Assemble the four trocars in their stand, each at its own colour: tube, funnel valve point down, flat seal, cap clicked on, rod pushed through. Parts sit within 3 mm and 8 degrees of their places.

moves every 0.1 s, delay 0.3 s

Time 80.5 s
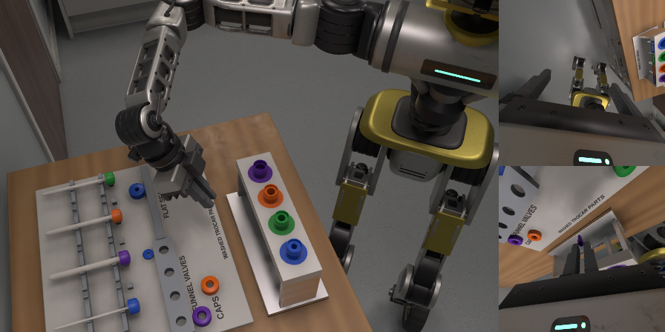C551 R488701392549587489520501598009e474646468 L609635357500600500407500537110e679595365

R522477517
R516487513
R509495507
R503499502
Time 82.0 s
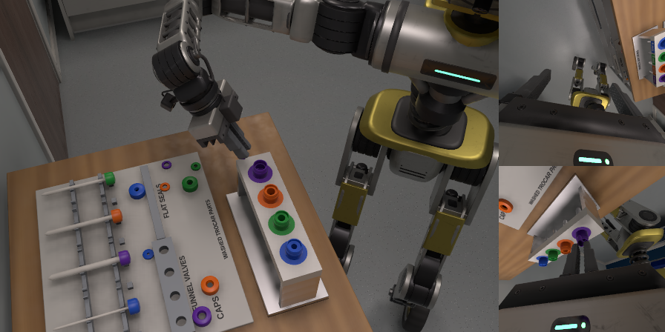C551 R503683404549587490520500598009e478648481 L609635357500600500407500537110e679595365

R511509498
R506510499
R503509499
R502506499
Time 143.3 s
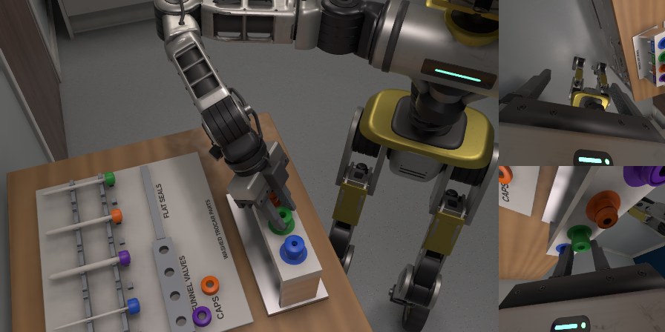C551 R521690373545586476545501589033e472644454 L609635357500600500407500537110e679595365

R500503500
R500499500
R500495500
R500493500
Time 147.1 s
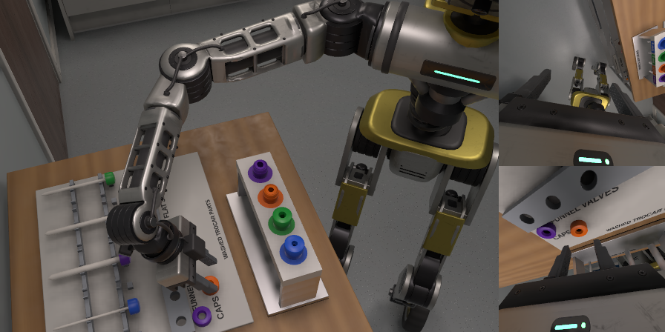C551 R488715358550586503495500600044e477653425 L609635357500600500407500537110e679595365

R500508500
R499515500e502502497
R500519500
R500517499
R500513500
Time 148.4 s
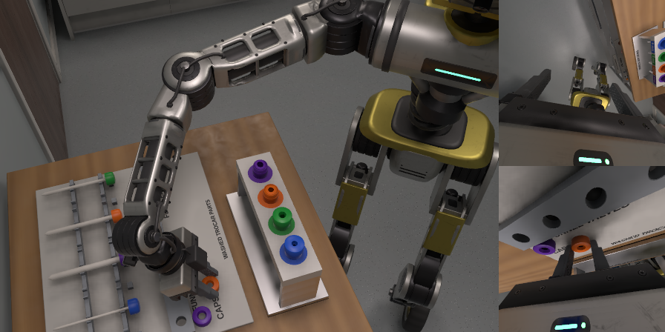C551 R488724357550587503494500600032e478656423 L609635357500600500407500537110e679594365

hold
R500489501
R502478503
R506466511
R512460521
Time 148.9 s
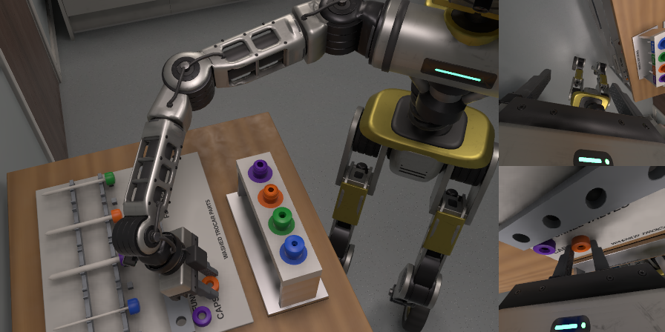C551 R488724357550587503495500600032e478656423 L609635357500600500407500537110e679594365

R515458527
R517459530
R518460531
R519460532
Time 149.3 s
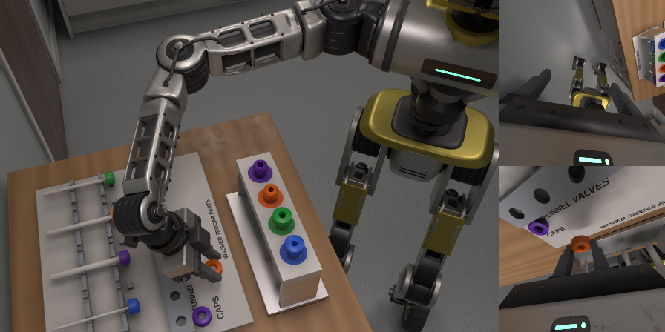C551 R491711362549587502495500600032e475651431 L609635357500600500407500537110e679594365

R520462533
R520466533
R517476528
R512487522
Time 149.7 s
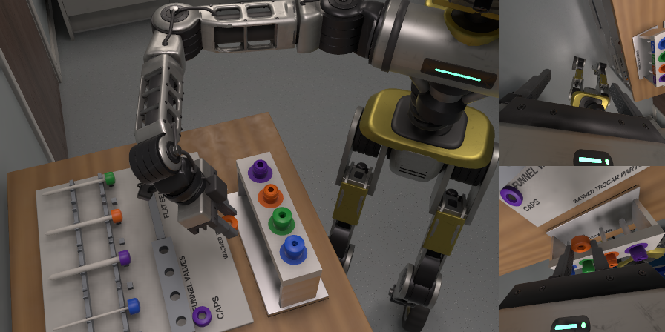C551 R498694375549587502495501600033e472645446 L609635357500600500407500537110e679594365

R507495512
hold
hold
hold
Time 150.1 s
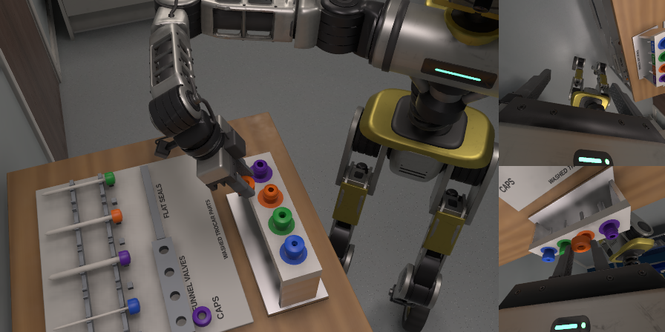C551 R505683387549587502495500600032e472644457 L609635357500600500407500537110e679594365

hold
hold
hold
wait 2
R509501500
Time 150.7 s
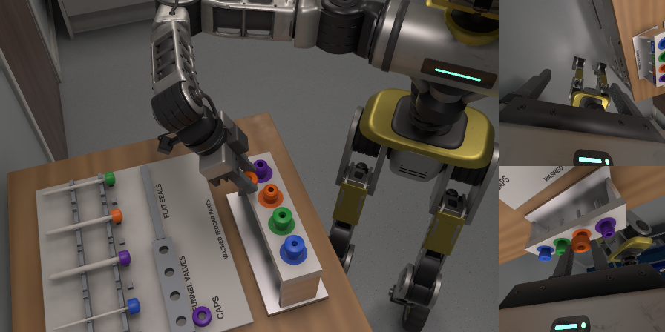C551 R506683388550587503494500600032e472644458 L609635357500600500407500537110e679594365

R518502501
R522504501
R521506501
R515508501
R508508501
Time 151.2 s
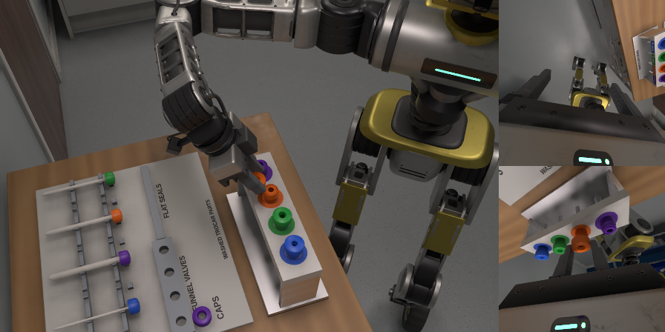C551 R511683388550587503494500600032e472644458 L609635357500600500407500537110e679594365

R503507500
R501506500
R500505500
R499504500
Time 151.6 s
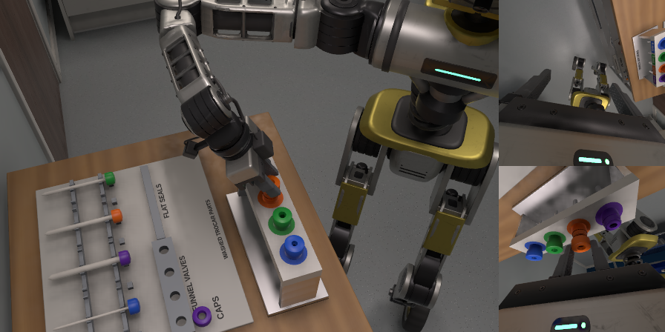C551 R516687388550587503494500600032e472645457 L609635357500600500407500537110e679594365

R499504500
R500503500
hold
hold
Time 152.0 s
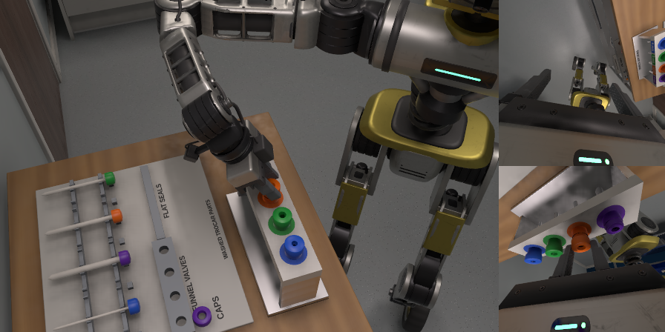C551 R516689388550587503494500600032e472645457 L609635357500600500407500537110e679594365

R500500500
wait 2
R500503500
R500507500
R500508500
R500510500
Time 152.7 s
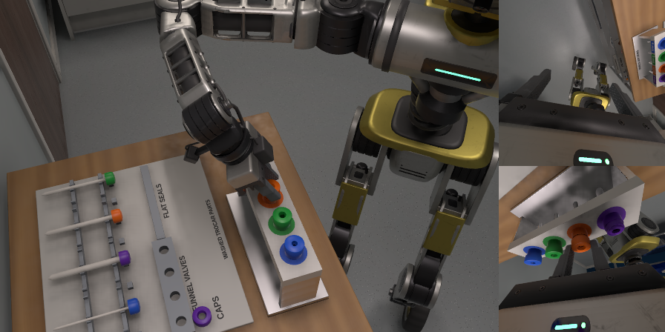C551 R516689388550587503494500600032e472645457 L609635357500600500407500537110e679594365

R500511500
R500513500
R500514500
R500513500
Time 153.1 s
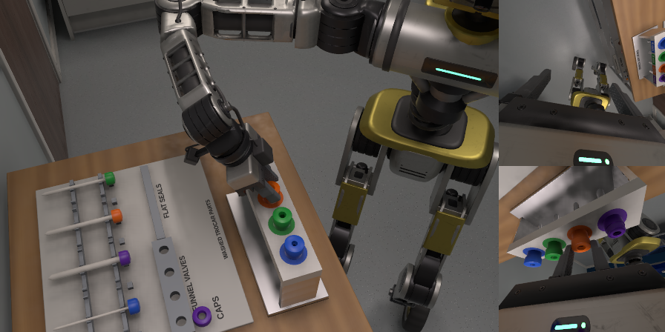C551 R516690388550587502494500600032e472645457 L609635357500600500407500537110e679594365

R500508500
R500504500
R500499500e500496499 Le500501500
R500496500
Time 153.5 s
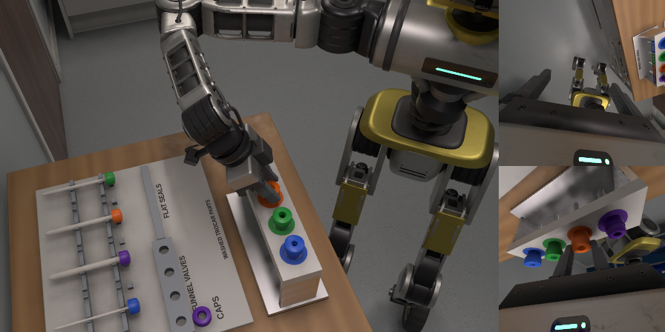C551 R516691388550586502494501600032e472646457 L609635357500600500407500537110e679594365

R500494500
R500495500
R500497500
hold
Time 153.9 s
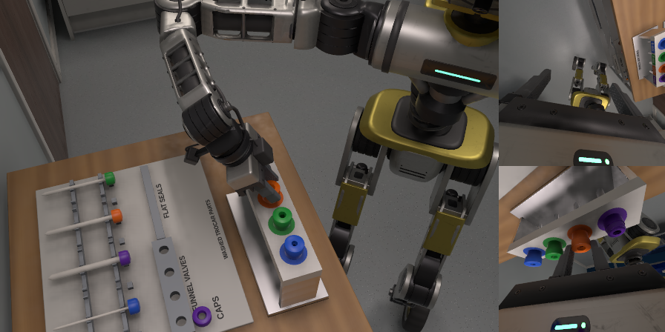C551 R516690388550587503495500600032e472645457 L609635357500600500407500537110e679595365

hold
hold
R500503500
R500506500
R500506501
